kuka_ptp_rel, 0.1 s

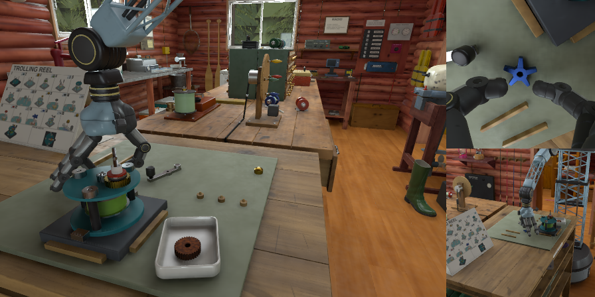R joints 12 99 15 29 -19 53 -50, 932 -130 939, 0 -1 -100, 69 73 0, 32, tips 0 -29 158, 30 125 157, 0 26 160, -30 123 159. Torso joints 936. Camera 551 377 1223, 21 -91 -35, -97 -23 1

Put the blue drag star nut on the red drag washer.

PTP_REL {A1 -0.22, A2 1.05, A3 0.10, A4 -1.74, A5 0.09, A6 0.62, A7 -0.30}
GRIP(31.4)
